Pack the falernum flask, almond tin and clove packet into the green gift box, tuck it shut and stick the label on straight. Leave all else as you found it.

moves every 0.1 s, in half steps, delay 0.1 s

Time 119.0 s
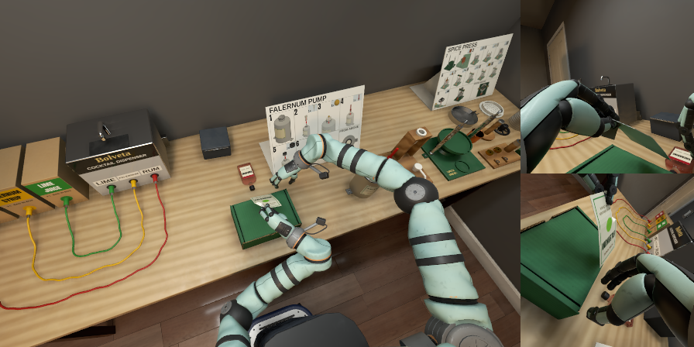C560 R531696356500600500403500476038t512514605i518565606m504565605e599630312 L515682327468552579582557496000t511461603i518459604m503458604e492702252

hold
L499508496501496494500
L499520496501492492500
L499524496503492491500e508504494
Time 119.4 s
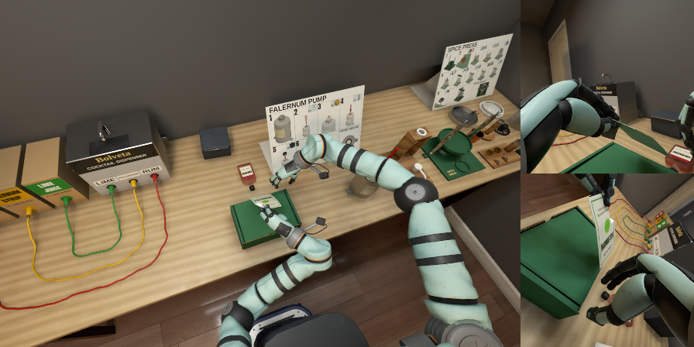C560 R531696356500600500403500476038t512514605i518565606m504565605e599630312 L515684327468552579584555498000t511461603i518459604m503458604e493702251

L499524496503492491500e502500499
L498524497e499502498
L498524494500498497500e495504496
L500522490e494504495
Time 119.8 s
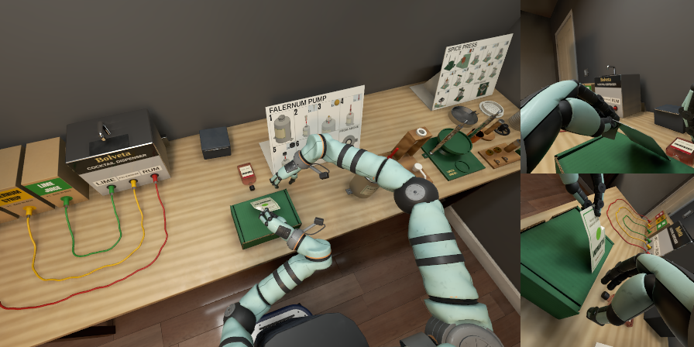C560 R531696356500600500403500476038t512514605i518565606m504565605e599630312 L515690327467553578586550503000t511461603i518459604m503458604e494703250

L502518486e495506493
L504516485
L502518486
R499496496 L502518489t509479489
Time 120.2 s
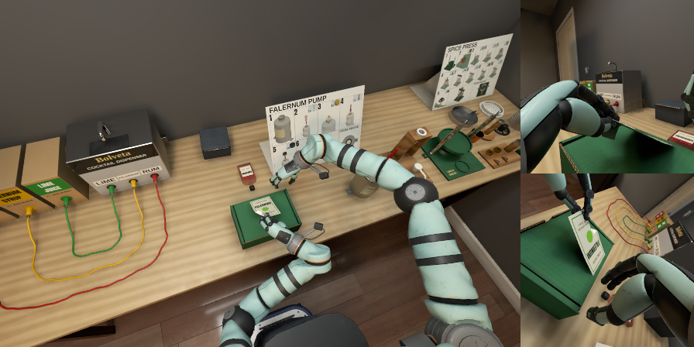C560 R531696356500600500403500476038t512514605i518565606m504565605e599630312 L516696324467553578587550503000t511461603i518459604m503458604e494706248

L502516489
L501510492
hold
hold
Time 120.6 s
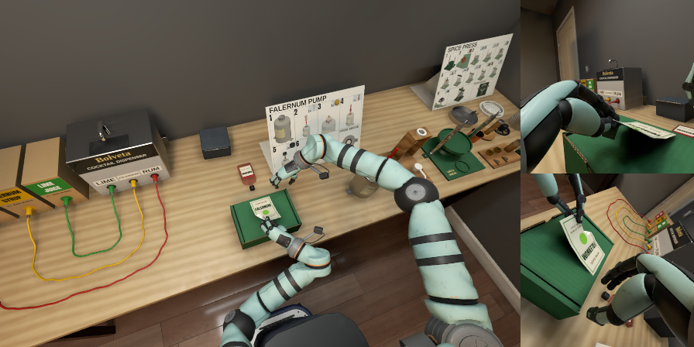C560 R531696356500600500403500476038t512514605i518565606m504565605e599630312 L516699323467553578587550503000t511461603i518459604m503458604e494707246

hold
R479500488
R457504481
R441504475500502500500
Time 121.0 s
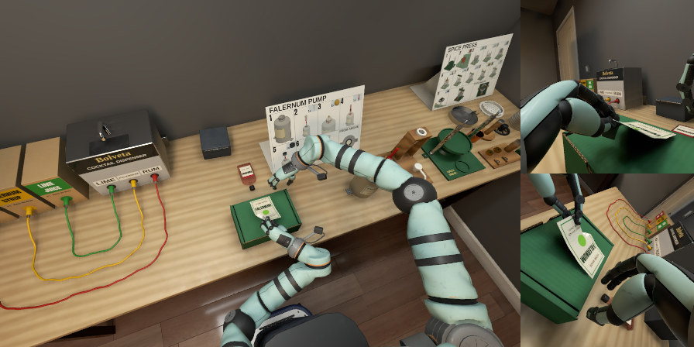C560 R528696354500600500403500476038t512514605i518565606m504565605e598631312 L516699323467553578587550503000t511461603i518459604m503458604e494707246

R429506469
R430508466
R440510466
R467516467501500502500
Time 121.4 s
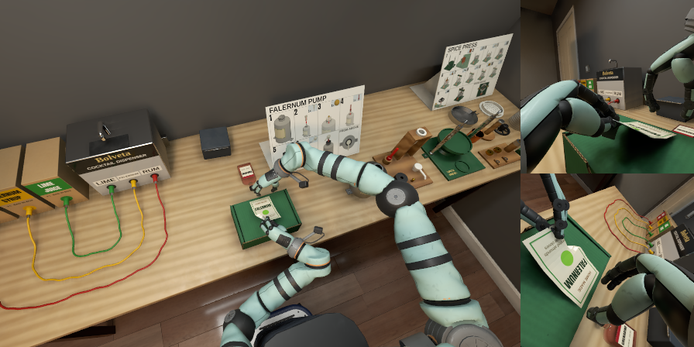C560 R512699347501600499403501477038t512514605i518565606m504565605e587633311 L516699323467553578587550503000t511461603i518459604m503458604e494707246

R494520470 Lt510480489i498519489m501505497
R505520479 L502498499
R504518485
R503516491 L499500498
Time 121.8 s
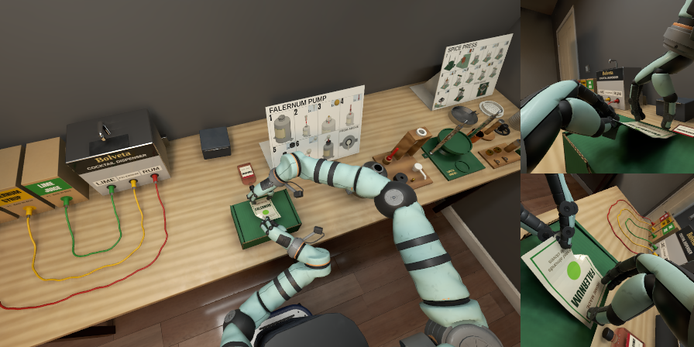C560 R511703343500600500403500477038t512514605i518565606m504565605e588633311 L516699323467553578587550503000t512461603i518459604m504458604e494707246

R501514494
R499512496
R501518494 L497498500
Lt510475486i498520487
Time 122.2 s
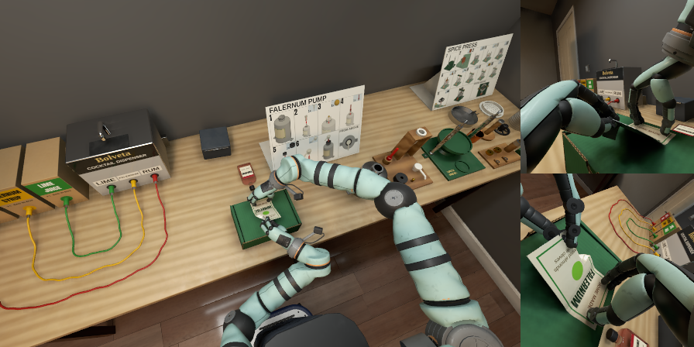C560 R511705342499600500403499477039t512513604i517564606m504565605e588634311 L516699323467553578587550503000t512462603i518459604m504458604e494707246

R500518497t501501500 Lt510472483i498522485m500506496
Rt502501500 Lt511469481i498524484m500507496
Ri501500500m499500501
Li498524484
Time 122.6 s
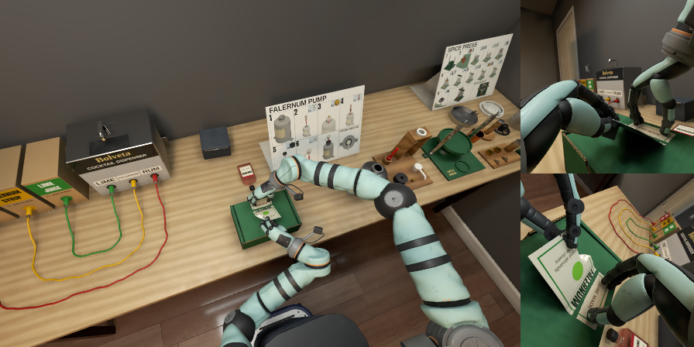C560 R511705342499600500403499477039t512513604i517564605m504565605e588635311 L516699323467553578587550503000t511461603i518459604m503459603e494707246

Rm499499501
Lt509477487i498519488m501505497
Lt503492497i499507497m501502499
Rt503502501i501501500 Lt500501500i500499500m500499500
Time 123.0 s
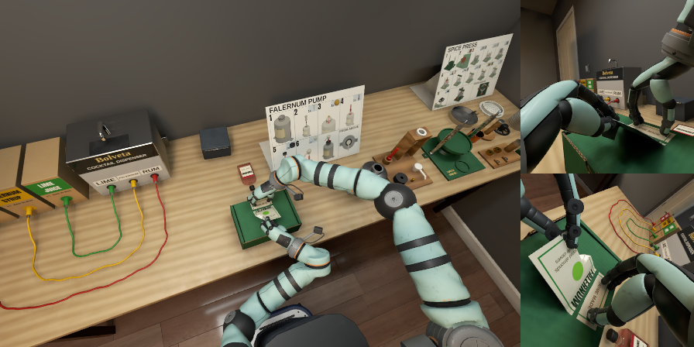C560 R511705342499600500403499477039t512513604i518564605m503565605e588635311 L516699323467553578587550503000t511461603i518459604m503458603e494707246

Lt500501500i500499500m500499500
Lt500501500i500498500m499498500
Lt501502500i500498500m500498500
Lt501506500i500494500m500494500
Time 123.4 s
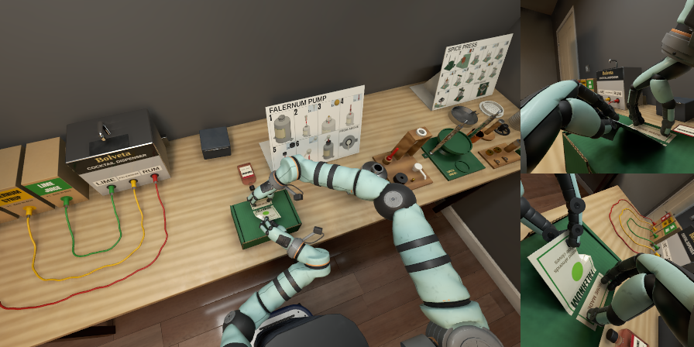C560 R511705342500600500403500476039t512513605i519565605m503564605e588635311 L516699323467553578587550503000t511464604i518456604m502456604e494707246

Rt504503500i499500500 L500498500t502514500i500486500m500487500
Rm500501502 Lt502517500i500486500m501488501
Lt503518500i500492501m501493501
Rt504504500 Lt504516501m501498501
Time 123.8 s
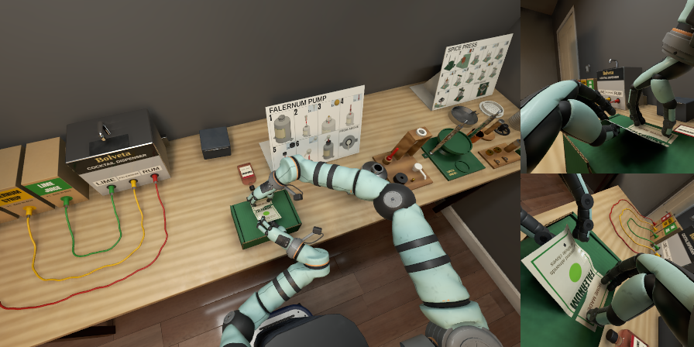C560 R511705342500600500403500476039t512512605i518564605m504563605e588635311 L515699323466553578587550503018t510474602i518443605m503444604e494707246

Rt504505500 Lt504514501
Ri500501500m499503502 Lt504512501
Rt504505499m499504502 L506496498t504510502
Rt505505499 L505494494t505509502
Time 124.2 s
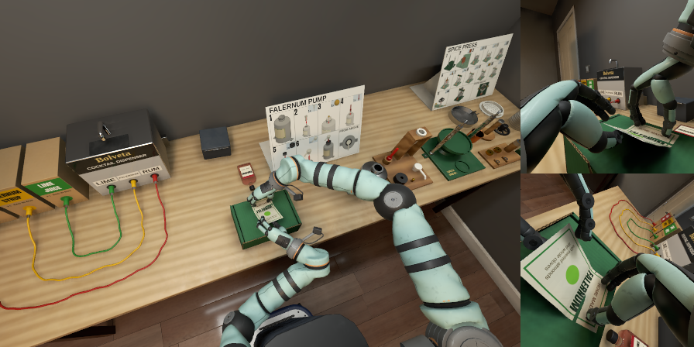C560 R511705342500600500403500476038t512513605i518564605m504563605e588635311 L515699322466553578586550503024t511480603i518443605m503444605e494707246

L508494490t505507502
Rt504505500m499505502 L509492489t504504501
L509490489t504502501
Rt502504500m499506502 L510490486t503500501
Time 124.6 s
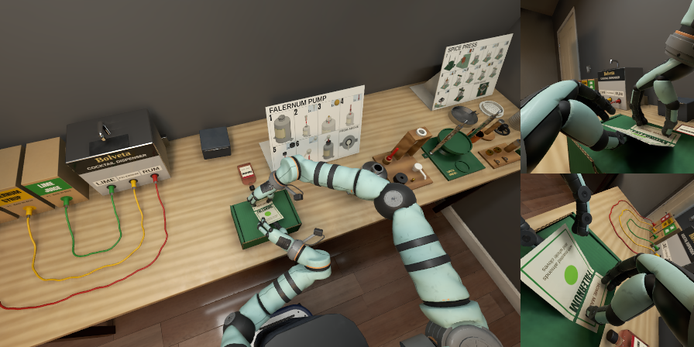C560 R511705342499600500403499476037t515515604i518565605m504563605e588635311 L516698321466553578586550503029t514485605i518443605m503444605e494707245

L509490484t500496500
Rt501502500m499505502 L504494488t497493499
L501492487499504506500
Rt501501500i500499500 L502490482496508512500
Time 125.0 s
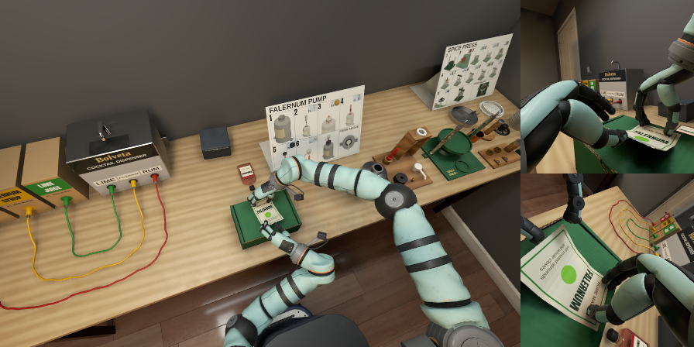C560 R512705342499600500403499477036t514516604i518566605m504565605e588635311 L518697318467553578586551503025t514481605i518443605m503444605e495709244

Rt500500501m499505503 L504488471494512516500t499498500
Ri500498501 L505488465494514519500e479512483
L504488468494512519500e485512481
Rt499500500i500499500 L502488474494510516500e487508485
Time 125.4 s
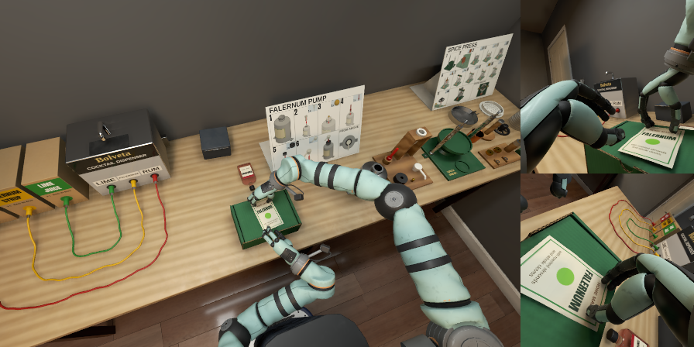C560 R511705342499600500403499477036t514516605i518565606m503564605e588635311 L520694310467552579577563491022t513478605i518443605m503444605e490711240

Rt499499500m499506502 L501492487
hold
Rt499499500 L498500501500500500500
hold
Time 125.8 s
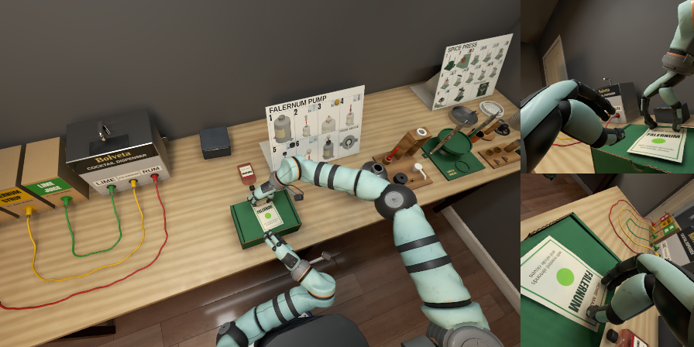C560 R511705342499600500403499477036t514515605i518564605m503564605e588635311 L520693308467551579575565489022t513478605i518443605m503444605e489711239

Rt498498500m499507502 L498498501
R502518499499502498500
R502518499499506498500t498498500
R500518500499506498500i500501500
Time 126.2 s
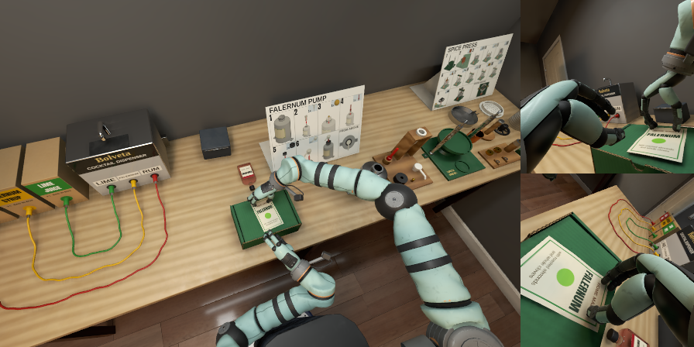C560 R511705342499600500402499478036t513515604i518564605m503564605e588635311 L520693308467551579575565489022t513478605i518443605m503444605e489711239

R500518500500506497500m500507503
R502518499500508497500t499497501m500508503
R503518500499508498500
R501518502499508498500t501497501
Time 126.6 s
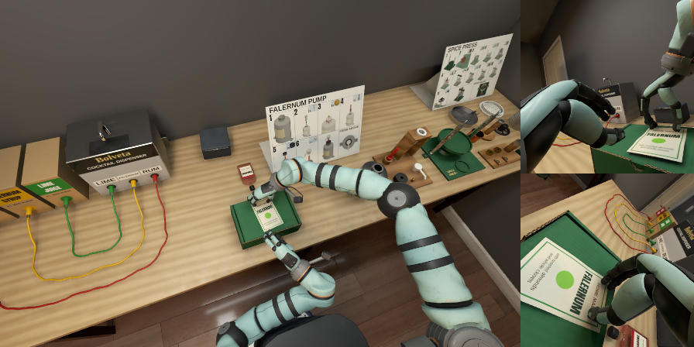C560 R511705342499600500401499484037t511515604i518565605m504564605e589633311 L520693308467551579575565489022t513478605i518443605m503444605e489711239

R500518500499506498500
hold
R503518500t503497500
Rt503496500m498509502
Rt504496500
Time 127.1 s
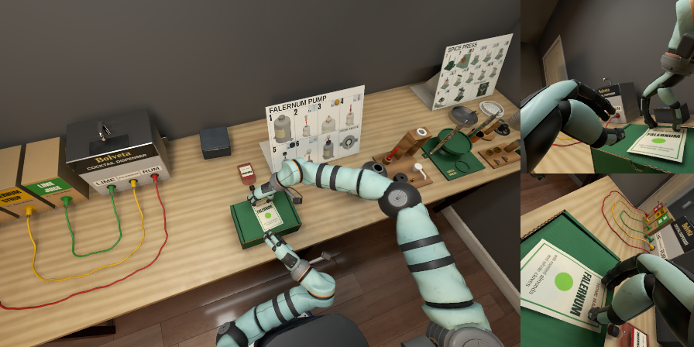C560 R511705342499600500401499487037t511515604i518565605m504564605e590633311 L520693308467551579575565489022t513478605i518443605m503444605e489711239

R503516500
R501506502i500499500
R502494499t504497501
R509482489500500500500t502499500
R520478476500496503500t499502500m499504501
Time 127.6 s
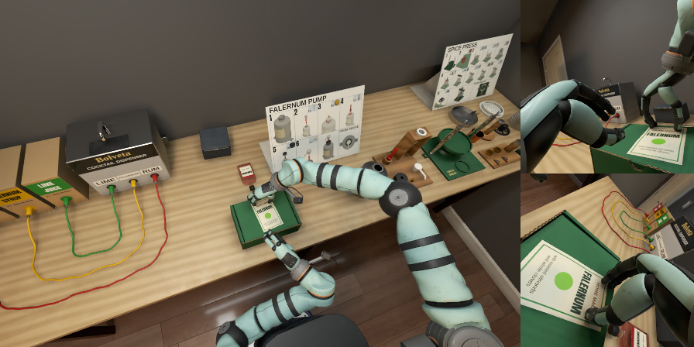C560 R512705342499600500401499487042t514512605i518565605m503569606e590632311 L520693309467551579575565488022t513478605i518443605m503444605e489711239

R536480460499494508500m501495499
R547486445498492511500t498502500m501493498
R550492443496490512500m501493498
R547496448496490512500
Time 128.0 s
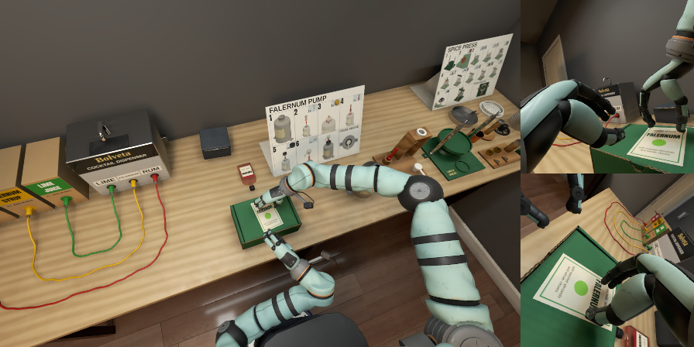C560 R520701333492600499402492482040t513513605i518564605m503567606e606626312 L520693309467551579575565489022t513478605i518443605m503444605e489711239

R534504462497492509500
R520512476496494505500
R507514485
R499514491
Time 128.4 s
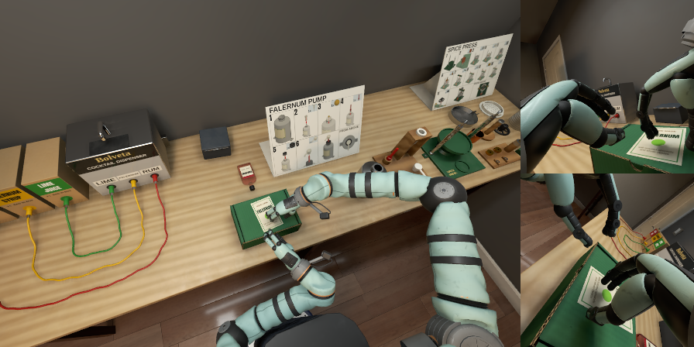C560 R526703326486599497404486477038t513514605i518564605m503565605e613628311 L520693309467551579575565489022t513478605i518443605m503444605e489711239

R494508495
R494502495
R494498495
R492498496
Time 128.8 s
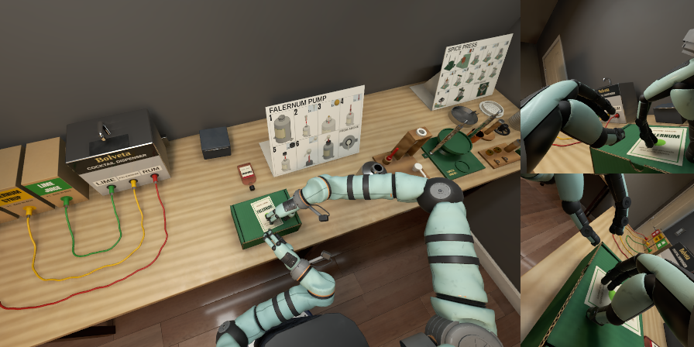C560 R526705325486599496404486477038t513514605i518564605m503565605e612629312 L520693309467551579575565489022t513478605i518443605m503444605e489711239

R492498496
R492496496
R491498494
R491498494
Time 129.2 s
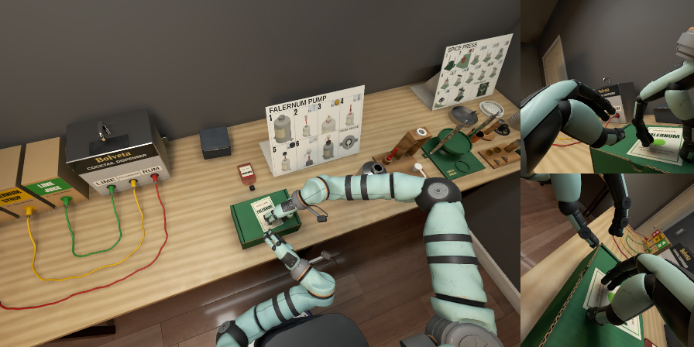C560 R524705325487599496404486477038t513514605i518564605m503565605e611629312 L520693309467551579575565489022t513478605i518443605m503444605e489711239

hold
hold
hold
R498500497503500491500
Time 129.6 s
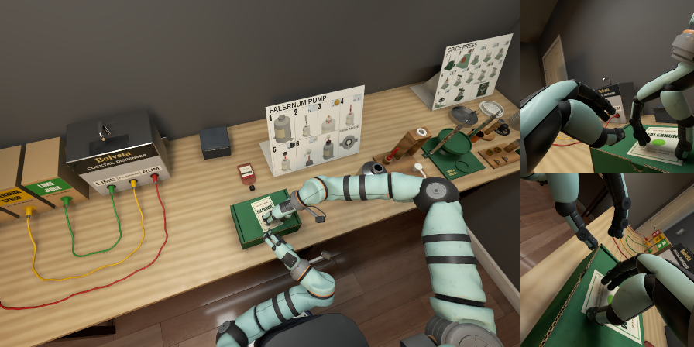C560 R523705324487599496404486477038t513514605i518564605m503565605e610629312 L520693309467551579575565489022t513478605i518443605m503444605e489711239

R496504498506500481500
R496504498507500478500
R498504497506500484500
R499502498503500491500
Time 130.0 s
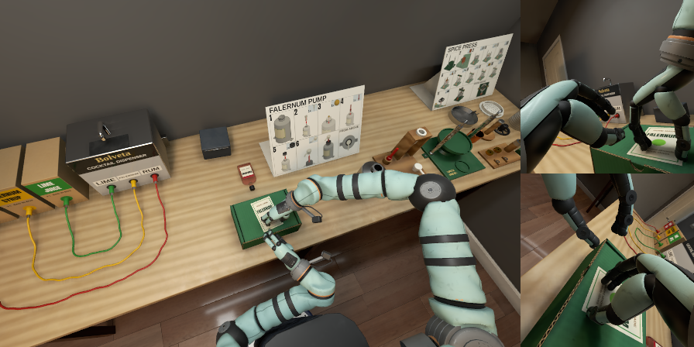C560 R523706324499600500403499476037t513514605i518564605m503564605e604624311 L520693309467551579575565489022t513478605i518443605m503444605e489711239

Ri500501500
hold
hold
R500502497m500500501
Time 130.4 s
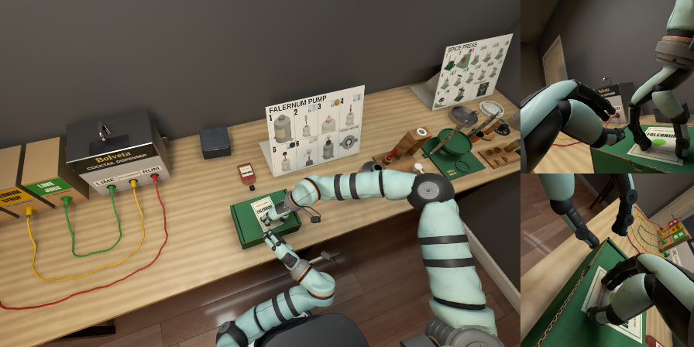C560 R523706324501600501403502476038t513514605i518565605m503565605e601622311 L520693309467551579575565489022t513478605i518443605m503444605e489711239

R498502497500502500500
R497502495500506500500
R497500495500508500500
R497500495499508498500
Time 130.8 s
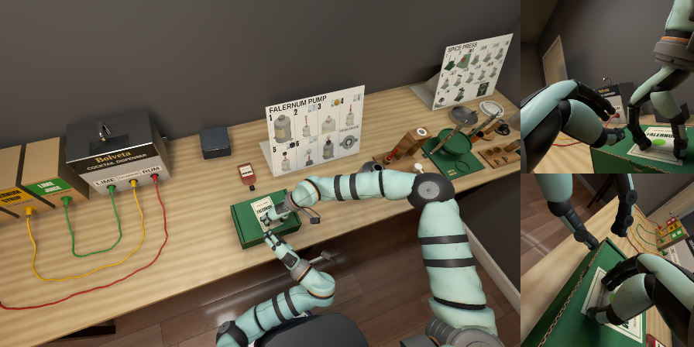C560 R523706324501600501402501479037t513514605i518564605m503563605e601621310 L520693309467551579575565489022t513478605i518443605m503444605e489711239

R494502495499508498500m500502501
R494502495502508499500m501503501
R494500495502506499500
R494500495500504500500m500505502
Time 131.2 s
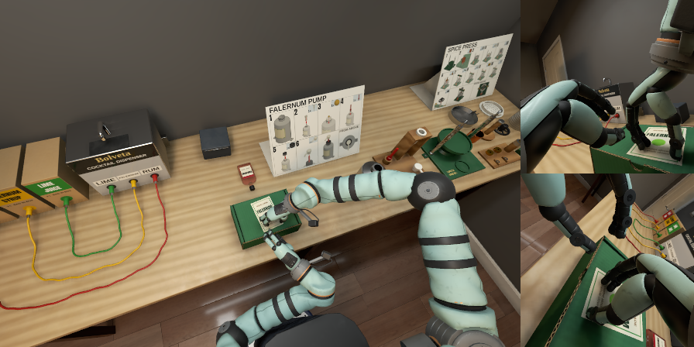C560 R522706324502600501401502486036t513514605i518563605m504563605e599619309 L520693309467551579575565489022t513478605i518443605m503444605e489711239

Ri500502501
Rm500505502
R500502497
R500502497i501502500m500506501
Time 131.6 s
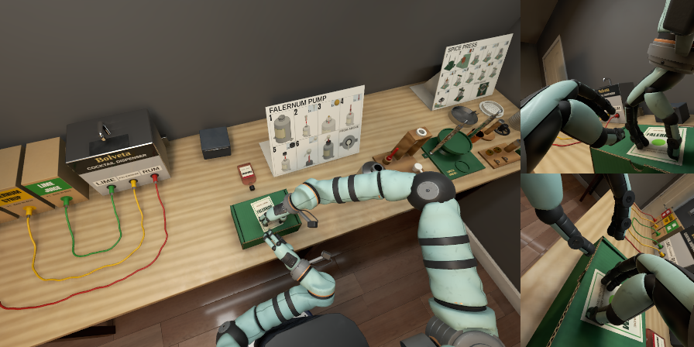C560 R521706323501600501401501486037t513514605i518564606m504563605e599619309 L520693309467551579575565489022t513478605i518443605m503444605e489711239

R502498499497498507500
R504492499496496515500
R509484499494492523500i500499500m499502500
R514478500495490531500m500498499
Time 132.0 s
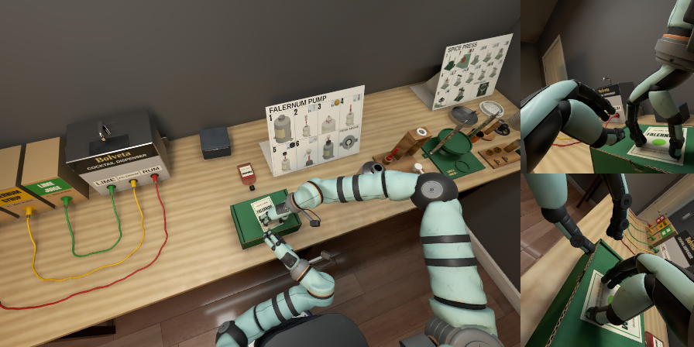C560 R522705324493600499402493484041t513514605i519566606m504568606e603622310 L519693309467552579575565488022t513478605i518443605m503444605e489711239

R518482502494492533500m500496499
R518490502492492535500
R518494502492490537500
R518494502492490537500
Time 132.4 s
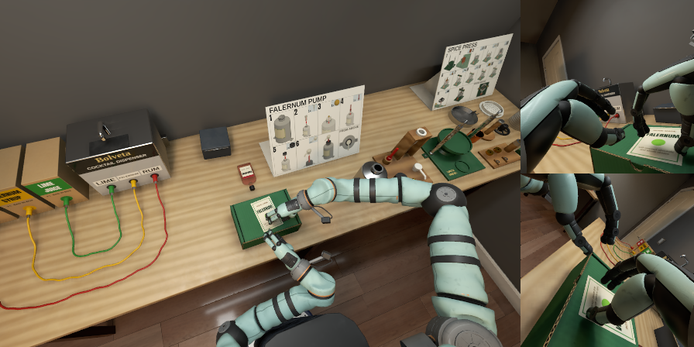C560 R525702324469595493408468478038t513514605i518565606m504565605e620636312 L520693309467551579575565488022t513478605i518443605m503444605e489711239

R517496503491492533500
R513500501492492530500
R507504500494496523500
R502508499497500517500
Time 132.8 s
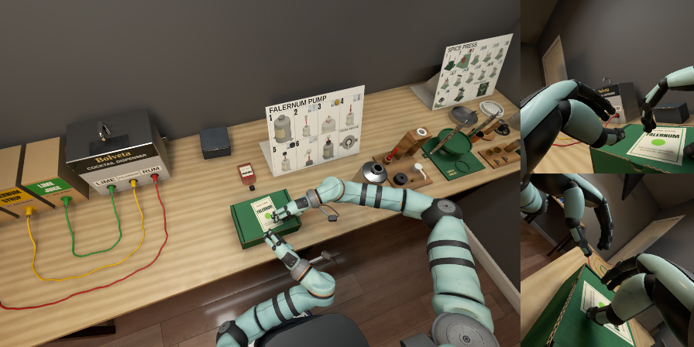C560 R528702325448584485419446475038t513514605i518565606m504565605e629653309 L520693309467552579575565488022t513478605i518443605m503444605e489711239

R499506498497500509500
R499500496
hold
hold
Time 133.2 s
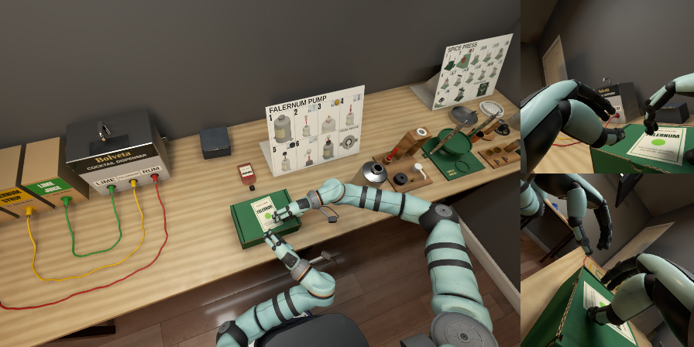C560 R528703325444581483423441476038t513514605i518565606m504565605e631658308 L520693309467551579575565488022t513478605i518443605m503444605e489711239

R495498496
R489500495
R488500494
R489498495
R489498495
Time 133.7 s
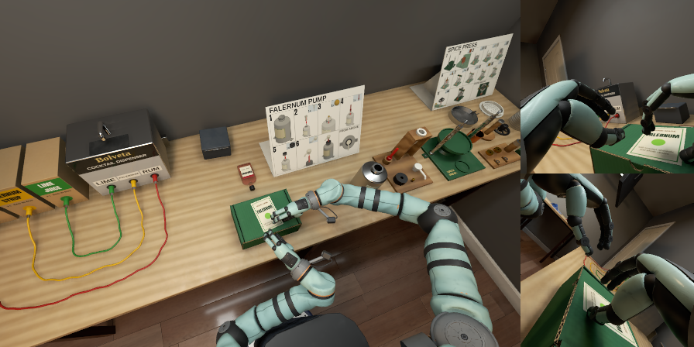C560 R526703324444581483423441476037t513515604i518565606m504565605e629659308 L520693309467551579575565489022t513478605i518443605m503444605e489711239

R491498494t500498500
R490500492
R488500494
hold
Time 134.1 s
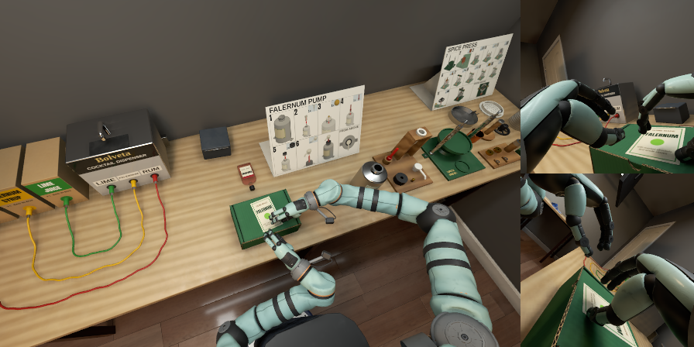C560 R525703324444581483422441476038t513514604i518565606m504565605e629659308 L520693309467551579575565489022t513478605i518443605m503444605e489711239

hold
hold
R498500497500500503500 L479500498493508500500
R498500497499500506500 L461504496487518502500e442502487
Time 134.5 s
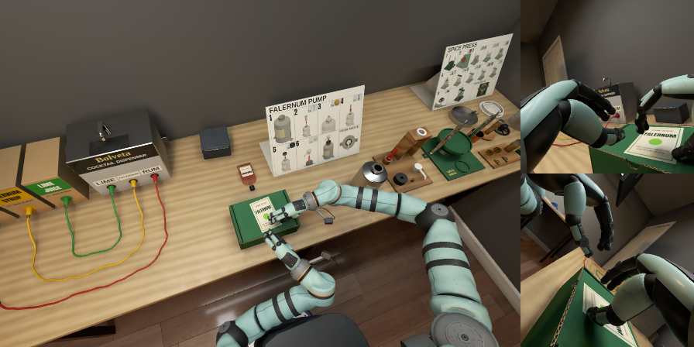C560 R525703324443581483423441476038t513514604i518565606m504565605e628659308 L518694309469553579574565485022t513478605i518443605m503444605e486711239

R498498497499500508500 L445504495482524503500e420496483
R499498498499500508500 L437506493478526503500e402484485
R499500498497500507500 L434506493478528503500e395472486
R499500498497500507500 L435506494477528502500e391462481
